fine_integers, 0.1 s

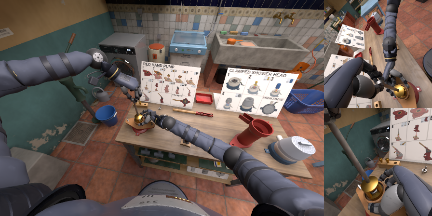R 500 175 75, -12 81 -57, 99 15 0, 37, tips 14 12 124, 15 81 125, 6 45 62, -10 43 56, -22 42 51. L 498 180 257, 0 1 -100, -5 100 1, 1, tips 15 -39 124, 24 -55 126, 7 -55 124, -10 -40 59, -21 -40 53. Base. Head 5 50. Camera 126 7 646, 64 5 -76, 8 -100 0
50019,17472,7470,-14955,-17431,-7798,3653,1408,1174,12430,1461,8115,12539,614,4539,6242,-1006,4313,5565,-2198,4192,5074,49826,18043,25695,734,-31378,-83,113,1530,-3923,12427,2400,-5536,12552,674,-5535,12443,-995,-4012,5893,-2098,-3995,5333,0,0,0,797,8709

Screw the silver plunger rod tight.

50025,17418,7150,-14972,-17451,-7765,2155,1540,4866,11538,1945,4530,11562,616,4541,6233,-1019,4341,5553,-2159,4191,5067,49781,17951,25676,-6614,-30694,-89,0,1686,-5399,11868,2207,-4672,12234,623,-5045,12221,-952,-4124,5679,-2063,-3999,5209,1,-1,2,818,8709
